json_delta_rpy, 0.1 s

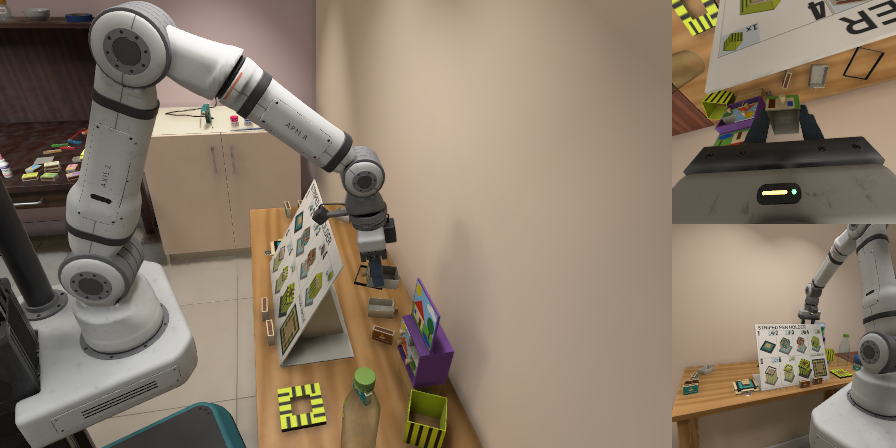R 510 -234 210, 18 -10 -98, 55 84 1, 41. Base. Camera 90 -715 734, 46 70 -55, 84 -54 3

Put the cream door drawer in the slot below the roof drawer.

{"arm": {"position": {"x": -16.7, "y": -20.5, "z": 6.1}, "rotation": {"roll": -0.1, "pitch": 0.0, "yaw": 1.2}, "grip": 0.35}}
